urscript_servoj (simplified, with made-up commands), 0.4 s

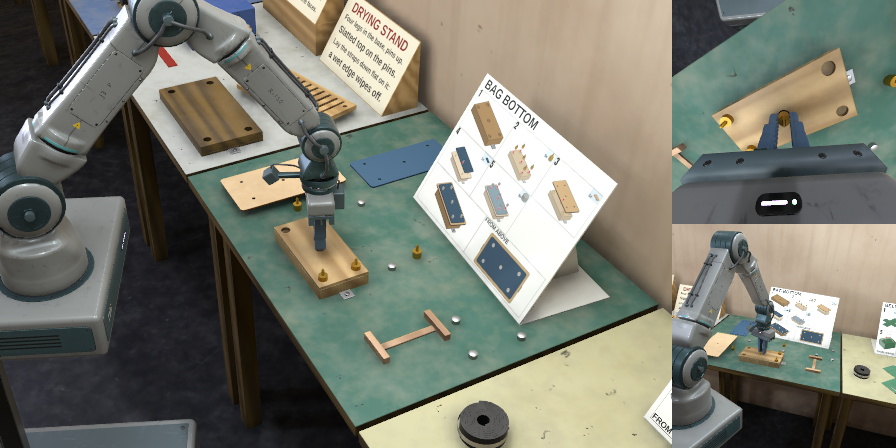R joints -17 37 -5 107 5 36 8, 540 106 52, -1 -1 -100, -1 100 -1, 16. Torso joints 507. Base. Camera 479 -1217 1090, 6 80 -60, 100 -7 0
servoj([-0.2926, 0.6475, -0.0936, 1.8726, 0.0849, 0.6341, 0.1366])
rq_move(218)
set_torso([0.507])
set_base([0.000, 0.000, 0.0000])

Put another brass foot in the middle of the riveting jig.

servoj([-0.2898, 0.6705, -0.0902, 1.8728, 0.0874, 0.6103, 0.1345])
rq_move(255)
set_base([0.000, 0.000, 0.0001])
